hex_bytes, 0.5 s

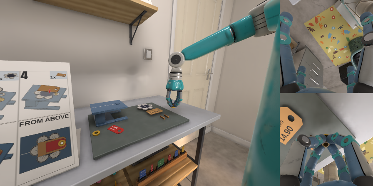R 171 167 474, 0 100 0, 50 0 -86, 8, tips 0 -10 123, 9 0 123, 0 12 123, -13 0 123. L -379 -67 -111, 1 100 0, 70 -1 71, 126, tips 0 73 123, 73 0 123, 0 -73 123, -73 0 123. Base. Head -46 13. Camera 1060, 0 22 97, 100 0 0

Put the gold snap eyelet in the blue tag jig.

4056426A1800800800FFF8008008008008008007FA7F0800800800800800800800800800800000800800800800800800800800800800800800800800800800800
